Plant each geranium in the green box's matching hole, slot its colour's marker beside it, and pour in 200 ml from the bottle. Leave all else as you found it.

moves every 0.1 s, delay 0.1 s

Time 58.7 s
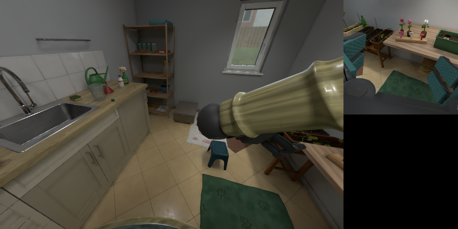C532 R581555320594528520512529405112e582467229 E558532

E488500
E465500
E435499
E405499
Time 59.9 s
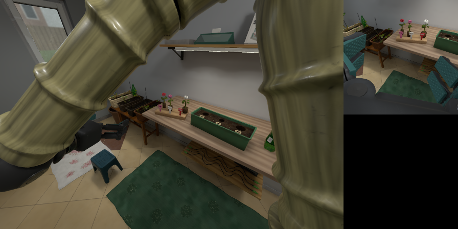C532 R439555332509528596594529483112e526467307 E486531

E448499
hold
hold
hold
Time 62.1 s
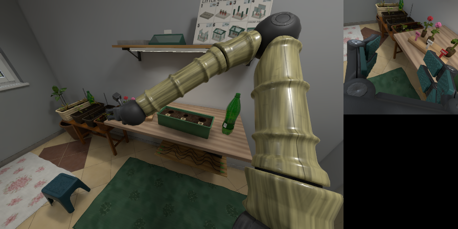C531 R435572378439541568578512562078e577496355 E472531

R516511549500489498500e538528507
R516511549500490498500e531525505
R516513549500491498500e524518502
R516514548501491498500
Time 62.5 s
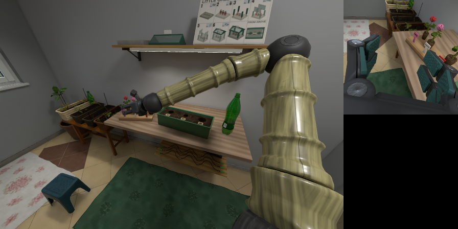C531 R442577400430543557566509574078e594507358 E472531

R516513548501491498500
R515514548500491498500
R515516548501491498500
R514517547501491498500
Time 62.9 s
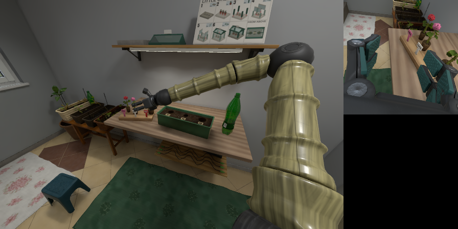C531 R449583421424545547555507583078e598511358 E472531

R514517547500492498500
R514517547501492499500
R514518546501491499500e477502512
R515520547501491498500e469500513
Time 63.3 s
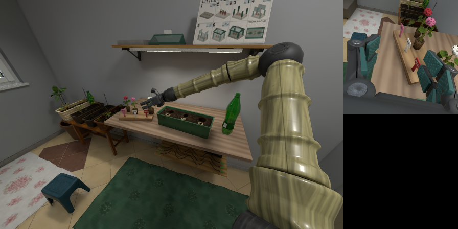C531 R455591443419546536543505590078e593512362 E472531

R512519547501492498500e469507516
R512520546501491499500e471517519
R513521546501491499500e467519520
R512521546501490498500e462523522
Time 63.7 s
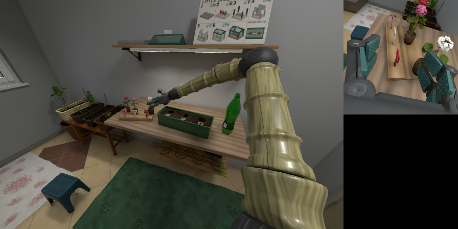C531 R461600464416548525530503595078e579515369 E472531

R509520545502489499500e463532525
R507521542502488499500e464542526
R505521539501487499500e456546523
R501516528501488499500e460541517
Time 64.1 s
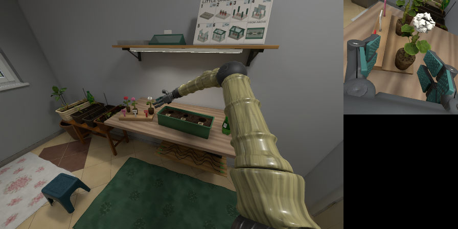C531 R466610484414549510512501599078e562529379 E472531

R495509513501491500500
R496502503501495500500
R497499500
hold
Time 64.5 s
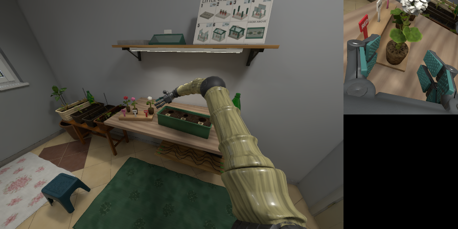C531 R465615491414550497497501600078e549543385 E472531

hold
hold
R501499500
R498501499500499499514
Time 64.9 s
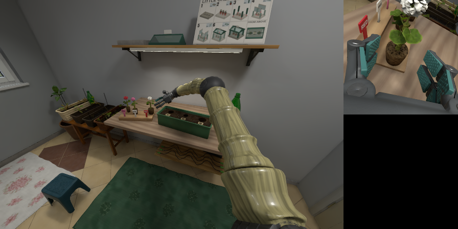C531 R465615491414550498497500600078e549543385 E472531

R489505498501496497500
R480509497501495495500
R475513497500496495500
R475514498500497497500
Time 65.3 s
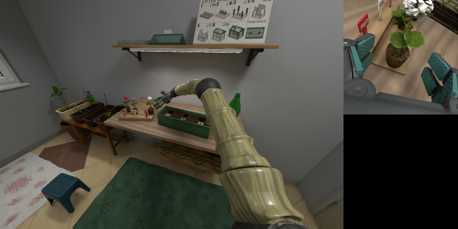C531 R462617491415553495494500600092e543546386 E472531

R480512498
R485510498
R488507498
R490505498
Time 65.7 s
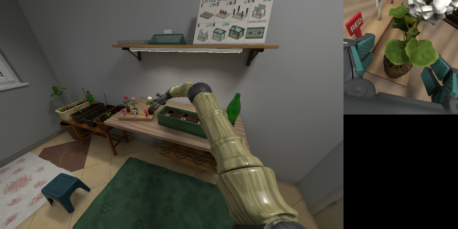C531 R452623490418556492490500599092e535551386 E472531

R494502499
hold
R500499500500500500461
R501500500
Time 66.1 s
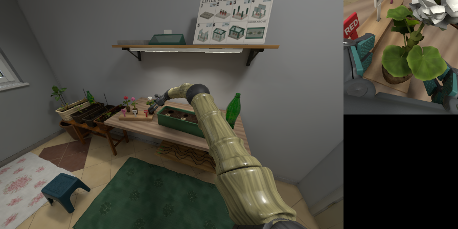C531 R449625490417556492490500600092e533552386 E472531

hold
hold
R500499499
hold
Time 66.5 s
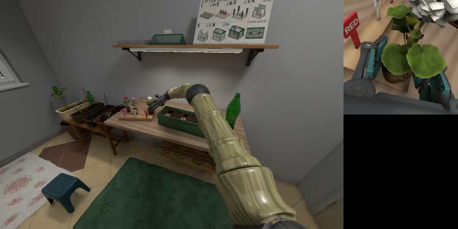C531 R449625490417556492490500599056e533553387 E472531

hold
hold
hold
R499498499
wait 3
R500491500501501500500
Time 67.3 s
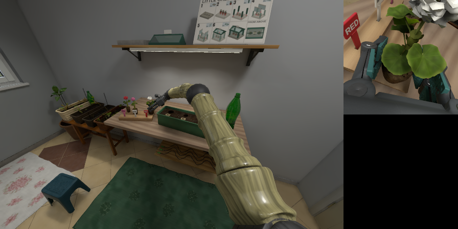C531 R449625490417556492490500599056e533552386 E472531

R500484500501502500500
R501483499500506500500e511479496
R502488498500511500500
R506488498500515500500
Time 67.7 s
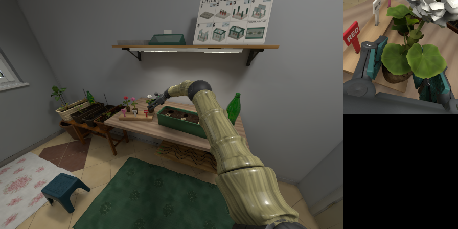C531 R449620490417556494493499600056e536547385 E472531

R509485496500517500500
R512481495500518500500
R514480494500519500500
R515480493500519500500
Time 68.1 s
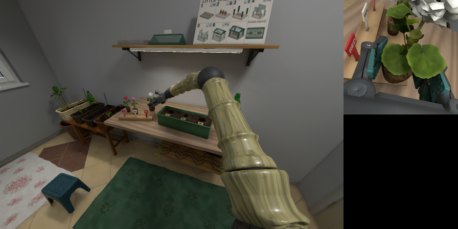C531 R452615489418556514516500599056e545529380 E472531

R517480492500518500500
R519479492500518500500
R520478491499518500500e522470480
R522478490499518500500
